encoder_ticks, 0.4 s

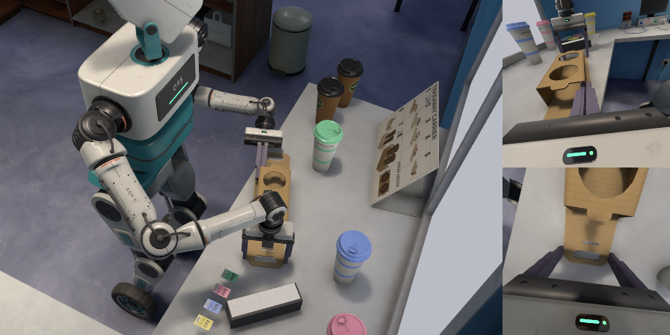R joints 60 28 -71 83 -116 91 -58, 503 -148 13, 0 0 -100, 95 32 0, 111. L joints -15 8 12 108 -98 82 -82, 368 108 33, 31 -90 -31, -94 -33 0, 2. Torso joints 386. Base. Camera 722 -887 1334, -23 60 -77, 91 42 5
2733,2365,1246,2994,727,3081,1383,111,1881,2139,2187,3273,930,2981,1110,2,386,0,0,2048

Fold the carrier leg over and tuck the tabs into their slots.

2733,2365,1245,2990,725,3081,1379,101,1881,2140,2186,3262,928,2977,1097,0,386,0,0,2048
